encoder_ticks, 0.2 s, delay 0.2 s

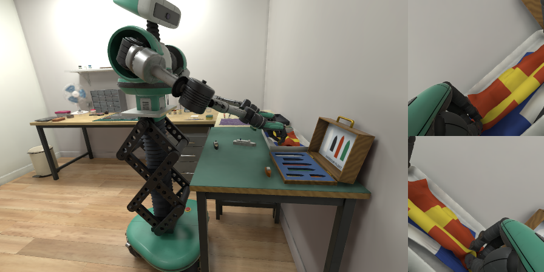R joints 63 22 -91 76 0 -47 86, 619 -19 33, 37 4 -93, 92 13 38, 0, tips 23 47 121, 24 59 127, 5 43 120, -10 43 56, -22 42 51. L joints 38 38 -53 81 12 -30 45, 629 181 33, 37 -7 -93, -91 19 -37, 0, tips 14 -47 121, 17 -57 126, 4 -31 116, -10 -43 56, -22 -42 51. Torso joints 314. Base. Camera 378 -902 347, -14 94 -30, 99 14 -4
2759,2300,1013,2912,2045,1512,3031,0,23,47,121,24,59,127,5,43,120,-10,43,56,-22,42,51,2483,2478,1447,2971,2187,1712,2559,0,14,-47,121,17,-57,126,4,-31,116,-10,-43,56,-22,-42,51,314,0,0,2048

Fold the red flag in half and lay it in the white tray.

2760,2299,1013,2910,2045,1513,3031,0,16,38,122,23,59,124,6,59,124,-10,41,62,-21,40,56,2480,2480,1448,2974,2186,1712,2559,0,16,-37,123,23,-58,124,6,-54,124,-10,-41,61,-21,-40,56,314,0,0,2048
